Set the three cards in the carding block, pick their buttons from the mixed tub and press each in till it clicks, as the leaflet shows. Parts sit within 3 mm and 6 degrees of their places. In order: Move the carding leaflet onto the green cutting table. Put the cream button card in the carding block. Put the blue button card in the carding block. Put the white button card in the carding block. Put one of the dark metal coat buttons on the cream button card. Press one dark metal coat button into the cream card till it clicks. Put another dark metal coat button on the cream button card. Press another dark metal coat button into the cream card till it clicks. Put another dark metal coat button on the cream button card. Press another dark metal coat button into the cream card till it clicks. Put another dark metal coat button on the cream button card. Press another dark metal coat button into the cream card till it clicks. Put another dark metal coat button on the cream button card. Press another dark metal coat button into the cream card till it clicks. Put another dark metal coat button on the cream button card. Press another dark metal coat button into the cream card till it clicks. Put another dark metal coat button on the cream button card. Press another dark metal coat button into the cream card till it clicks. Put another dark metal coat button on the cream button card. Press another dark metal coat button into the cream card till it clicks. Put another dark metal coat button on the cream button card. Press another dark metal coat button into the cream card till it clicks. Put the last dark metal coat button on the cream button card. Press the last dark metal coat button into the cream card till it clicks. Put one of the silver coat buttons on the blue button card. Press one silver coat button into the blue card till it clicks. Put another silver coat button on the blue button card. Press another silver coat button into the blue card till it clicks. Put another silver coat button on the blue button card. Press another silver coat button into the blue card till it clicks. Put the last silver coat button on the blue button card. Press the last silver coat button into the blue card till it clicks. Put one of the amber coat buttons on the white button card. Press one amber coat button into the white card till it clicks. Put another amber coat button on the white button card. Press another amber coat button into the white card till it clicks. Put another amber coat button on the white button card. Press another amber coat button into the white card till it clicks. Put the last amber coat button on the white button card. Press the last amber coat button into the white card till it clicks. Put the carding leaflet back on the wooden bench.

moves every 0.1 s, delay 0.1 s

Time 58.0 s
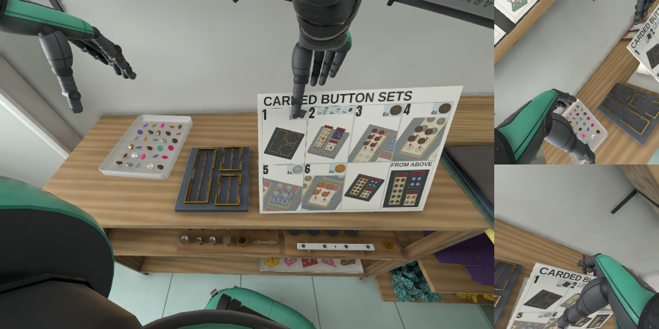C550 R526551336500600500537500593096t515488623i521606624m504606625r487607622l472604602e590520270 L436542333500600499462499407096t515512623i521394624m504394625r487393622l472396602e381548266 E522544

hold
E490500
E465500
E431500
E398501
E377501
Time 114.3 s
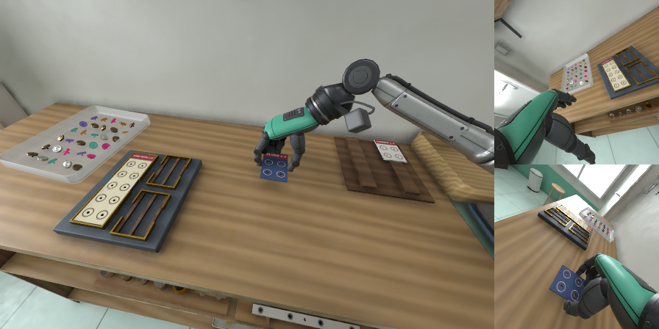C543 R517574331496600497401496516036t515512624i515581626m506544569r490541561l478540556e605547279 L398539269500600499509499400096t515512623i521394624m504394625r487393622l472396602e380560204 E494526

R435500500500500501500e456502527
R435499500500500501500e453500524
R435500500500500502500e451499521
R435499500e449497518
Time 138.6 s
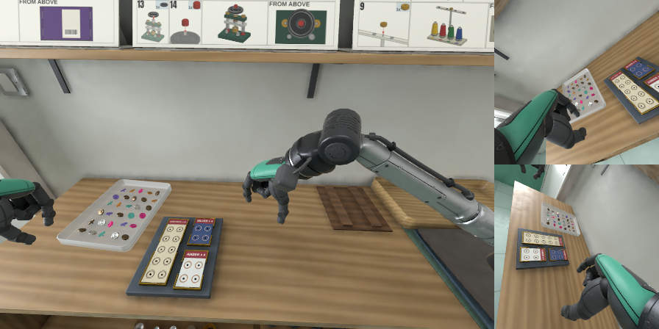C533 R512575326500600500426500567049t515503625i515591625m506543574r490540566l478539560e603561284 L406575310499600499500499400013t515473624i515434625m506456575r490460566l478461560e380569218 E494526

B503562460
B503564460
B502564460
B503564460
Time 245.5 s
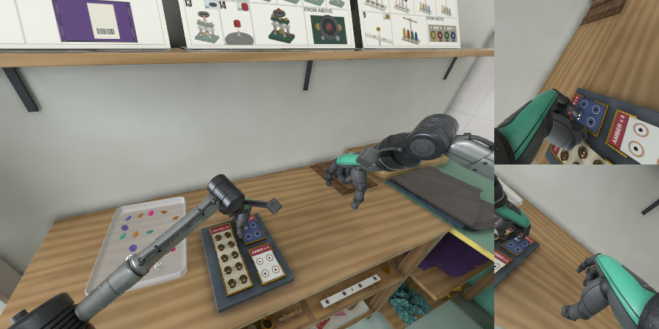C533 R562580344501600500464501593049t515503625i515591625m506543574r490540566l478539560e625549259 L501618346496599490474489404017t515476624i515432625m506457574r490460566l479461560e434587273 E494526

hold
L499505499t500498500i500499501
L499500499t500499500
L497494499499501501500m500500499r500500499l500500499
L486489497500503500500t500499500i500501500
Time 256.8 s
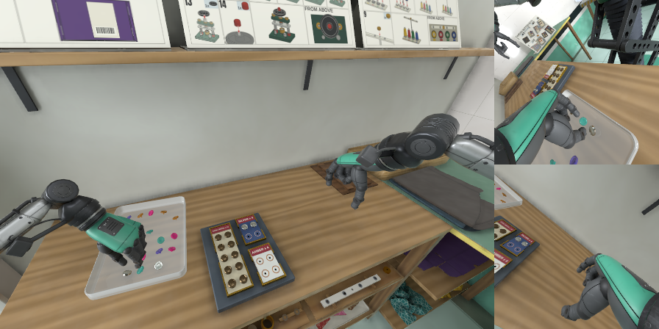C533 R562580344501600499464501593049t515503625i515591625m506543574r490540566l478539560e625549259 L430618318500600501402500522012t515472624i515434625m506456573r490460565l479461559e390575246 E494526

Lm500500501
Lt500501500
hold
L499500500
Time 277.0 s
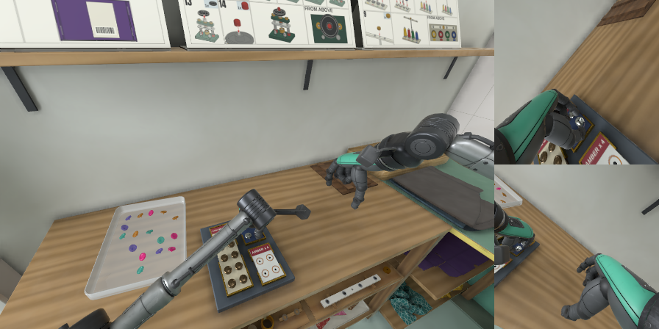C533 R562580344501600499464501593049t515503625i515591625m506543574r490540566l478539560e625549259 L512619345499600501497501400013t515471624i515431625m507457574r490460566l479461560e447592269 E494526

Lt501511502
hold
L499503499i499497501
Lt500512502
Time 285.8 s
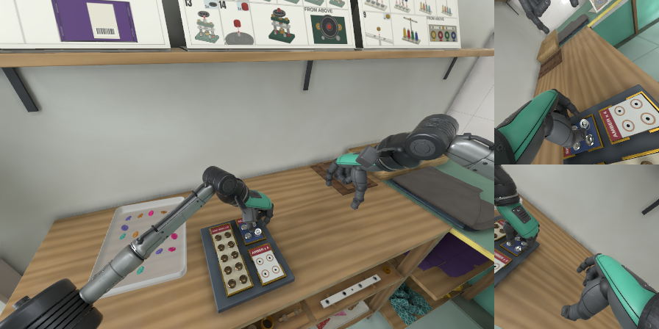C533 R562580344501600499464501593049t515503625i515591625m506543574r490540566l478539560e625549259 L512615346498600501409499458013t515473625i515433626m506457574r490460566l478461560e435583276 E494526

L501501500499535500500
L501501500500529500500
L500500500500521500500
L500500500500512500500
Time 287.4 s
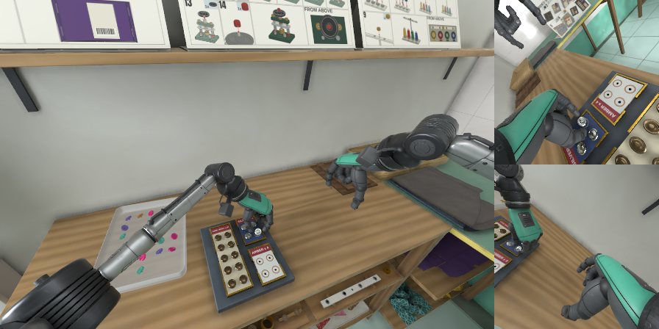C533 R562580344501600499464501593049t515503625i515591625m506543574r490540566l478539560e625549259 L512619347499600501400499495013t515473625i515433626m506457574r490460566l478461560e441578281 E494526

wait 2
L500499499
L501499499501501499500
hold
L500500499
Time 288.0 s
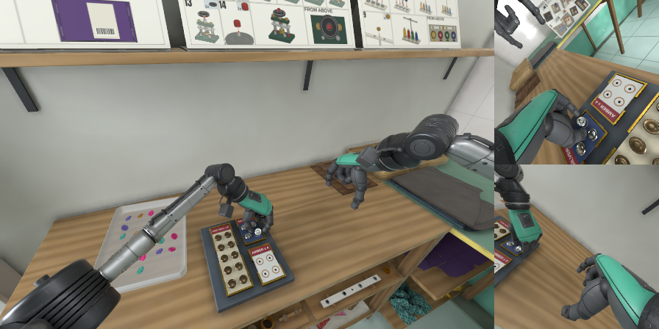C533 R562580344501600499464501593049t515503625i515591625m506543574r490540566l478539560e625549259 L512619346499600501400499496013t515473625i515433626m506457574r490460566l478461560e441579280 E494526

hold
hold
Lt500496500i500504500
Lt500497499i500503499
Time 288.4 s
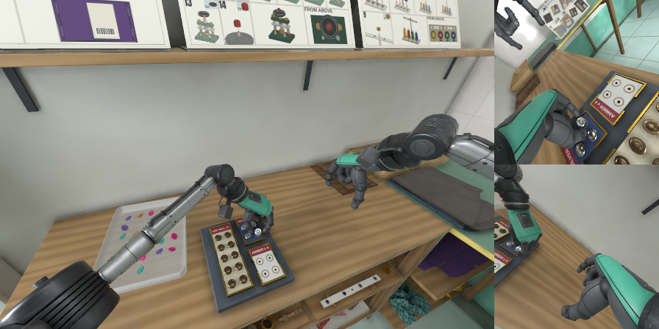C533 R562580344501600499464501593049t515503625i515591625m506543574r490540566l478539560e625549259 L512619346499600501400500496013t515473625i515433626m506457574r490460566l478461560e440579280 E494526

Lt500497499i500503499m500500499r500500499l501500499
Li500502500m500500501r499500500l501500500
Lt500498500i500502500m500499500l500500499
Lm500500499r500500499
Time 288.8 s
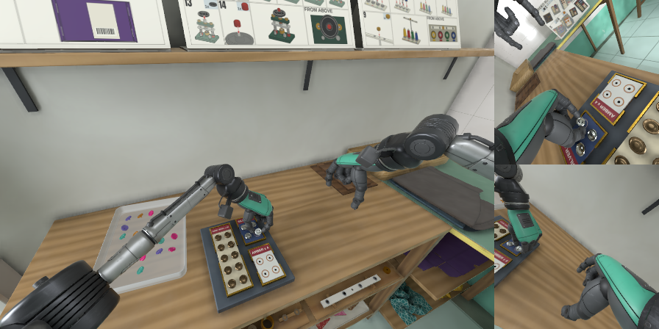C533 R562580344501600499464501593049t515503625i515591625m506543574r490540566l478539560e625549259 L512619346499600501400500496008t516470624i515436625m506457574r490460565l479461559e440579280 E494526

hold
Lr500499499
Lm500500499l501499499
hold
hold
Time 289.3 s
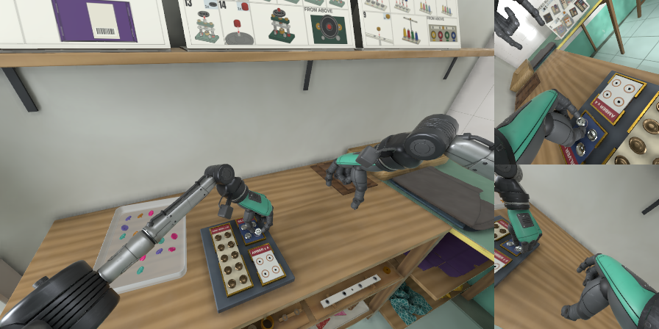C533 R562580344501600499464501593049t515503625i515591625m506543574r490540566l478539560e625549259 L512619346499600501400500496007t516469624i515437625m506457573r490460564l478461559e440579280 E494526

L500497500500497500500
L500495500500492500500
L500495499500481500500
L500497499500472501500
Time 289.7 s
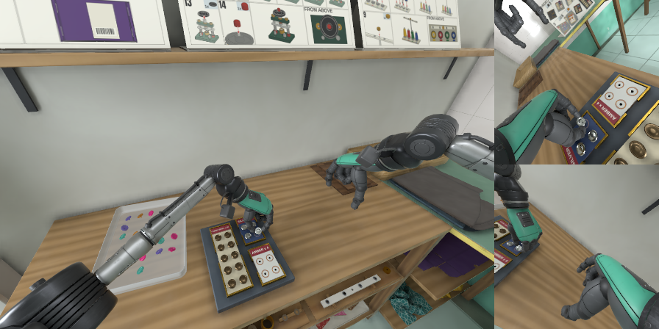C533 R562580344501600499464501593049t515503625i515591625m506543574r490540566l478539560e625549258 L512618346499600502401499488008t516469624i515437625m506456572r490459564l479460558e440579280 E494526

L499499498499466500500
L500499498500464500500
L500500498500463500500
L500500499500463500500
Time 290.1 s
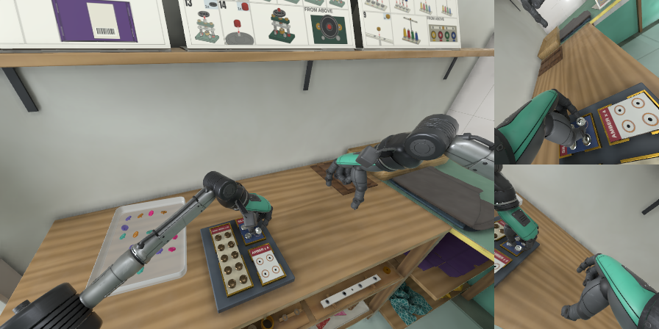C533 R562580344501600499464501593049t515503625i515591625m506543574r490540566l478539560e625549259 L512618346499600501417499444008t516469624i515437625m506457572r490459564l479460558e435585275 E494526

L500500499500463500500
L500500498500464500500
L500501498500468501500e512506496
L500503499500474501500
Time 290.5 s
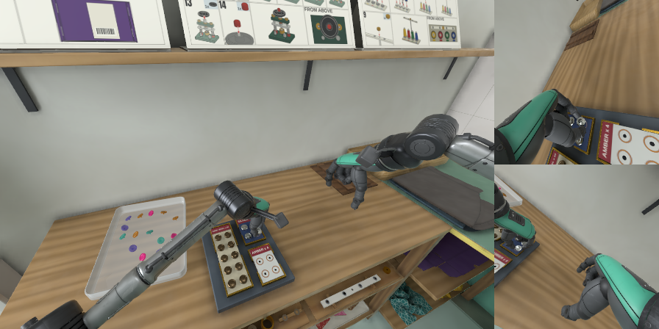C533 R562580344501600499464501593049t515503625i515591625m506543574r490540566l478539560e625549259 L512617345499600500455500411008t516469624i515437625m506457572r490459564l479460558e437590271 E494526

L500504500500484501500
L501505499500493500500
hold
L500501499
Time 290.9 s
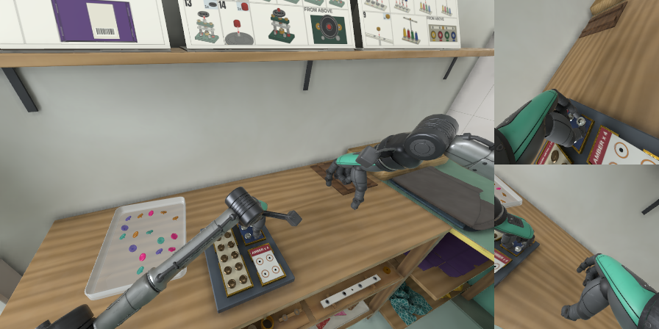C533 R562580344501600499464501593049t515503625i515591625m506543574r490540566l478539560e625549259 L512619345499600501474500403008t516469624i515437625m506457572r490459564l479460558e440591270 E494526

L500500500500500501500
hold
hold
hold
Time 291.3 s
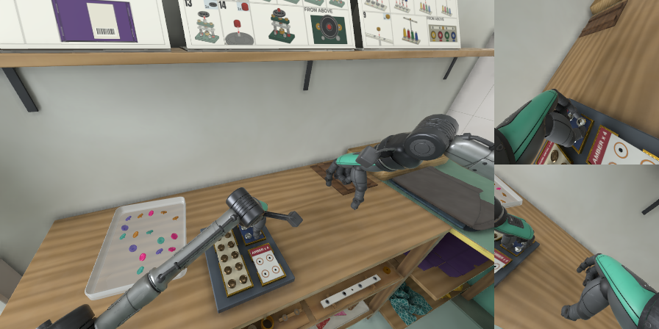C533 R562580344501600499464501593049t515503625i515591625m506543574r490540566l478539560e625549259 L512619345498600501474500403008t516469624i515437625m506457572r490459564l479460558e441591270 E494526

hold
Lt500499500
L500499499t500501500i500499500
Lt500502500i500498500
Lt500503500i500497500
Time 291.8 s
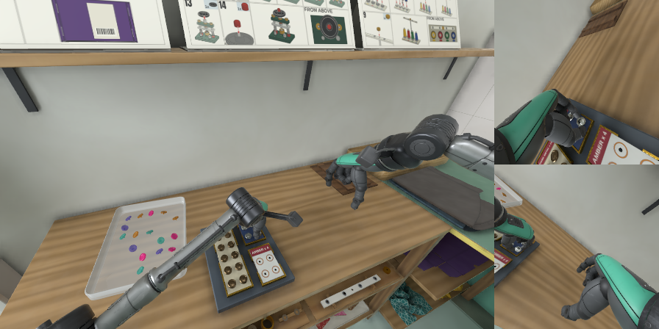C533 R562580344501600499464501593049t515503625i515591625m506543574r490540566l478539560e625549259 L512619345498600501474500403008t516470625i515437625m506456572r490459564l479460558e441591270 E494526

Lt500503500i500497500
Lt500504500i500497500
Lt500505500
L500500500
hold
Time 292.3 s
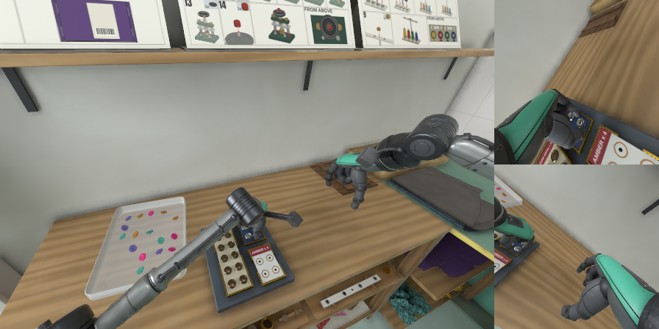C533 R562580344501600499464501593049t515503625i515591625m506543574r490540566l478539560e625549258 L512619345498600501474500403012t515472624i516433625m506457572r490459564l479460558e441591270 E494526

hold
hold
L499495498498500500500t500504501i499498500m500500501r500500501l500500501
L498490494496500500500t500505501i499497500
L497490490493500501500t500502500m500500502
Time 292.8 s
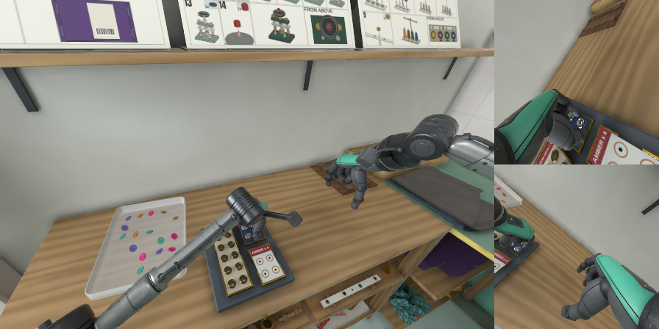C533 R562580344501600499464501593049t515503625i515591625m506543574r490540566l478539560e625549259 L512619345498600499474499403016t515476624i516433625m506457572r490459564l479460558e441591270 E494526

L496496487491500502500t500499500r500500501l500501501
L497501490493500502500
L499505496
L500507499499500500500
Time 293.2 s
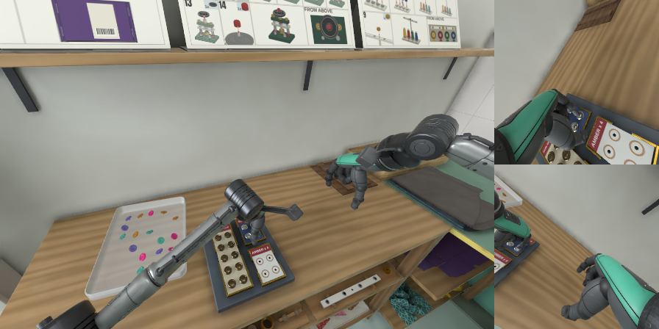C533 R562580344501600499464501593049t515503625i515591625m506543574r490540566l478539560e625549259 L511616340496599490474489404019t515477625i515430625m506457574r490459566l478461559e441590271 E494526

L500507500
L499507499
hold
hold
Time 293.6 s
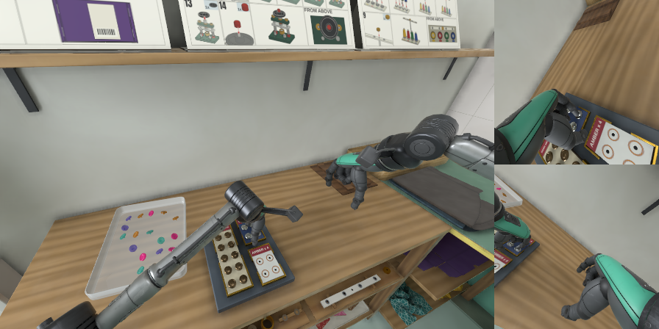C532 R562580344501600500464501593049t515503625i515591625m506543574r490540566l478539560e625549259 L511618340497599490474489404018t515477625i515431625m506457574r490459566l478461560e441590271 E494526

L499501499t499498500i500500501
L497495500t499497499m500500499r500500499l501500499
L488489503t500497499
L475486507501501500500t500497499i500502499m500500498
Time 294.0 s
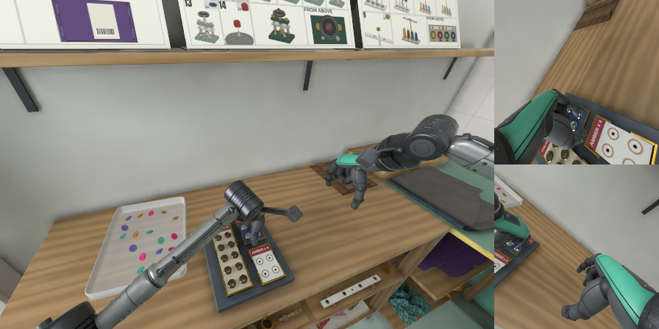C533 R562580344501600499464501593049t515503625i515591625m506543574r490540566l478539560e625549259 L511617340496599489474489404017t515475625i515431626m506457574r490459566l479461559e441590271 E494526

L459490511503502499500t500498500r500500499l500499499
L446496514504502499500t500501500i500502499m500500501r500500501l500500501
L440499515503501499500t500501500i500502500m500500501r500500501l500500501
L439500515503501499500r500500499l501500500e460496487
